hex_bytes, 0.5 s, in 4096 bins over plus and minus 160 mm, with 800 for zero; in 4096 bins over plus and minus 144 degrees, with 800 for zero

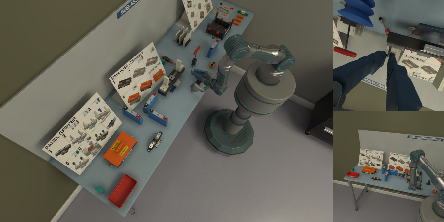R 264 1216 980, -68 23 70, -72 1 -70, 8. Base. Camera 1334, 5 88 47, 100 -6 0

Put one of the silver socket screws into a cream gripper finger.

5B3872C5872E8087D4FFF800800800
